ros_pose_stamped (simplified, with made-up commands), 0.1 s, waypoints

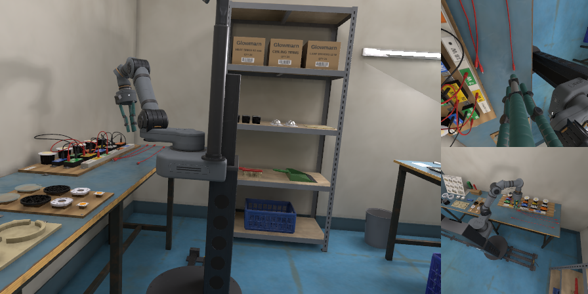R 407 -293 936, -24 14 -96, -81 -57 12, 24. Base. Camera -139 1271 1124, 5 -99 -16, -100 -6 6
pose: {position: {x: 0.4071, y: -0.2930, z: 0.9359}, orientation: {x: -0.875, y: 0.465, z: 0.138, w: 0.005}}
gripper: {position: 0.0238}
base: {forward: 0.0000, left: 0.0000, turn_left: 0.000}

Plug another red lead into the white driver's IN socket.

pose: {position: {x: 0.3875, y: -0.2879, z: 0.9289}, orientation: {x: -0.818, y: 0.537, z: 0.204, w: 0.023}}
base: {forward: 0.0001, left: 0.0006, turn_left: 0.000}
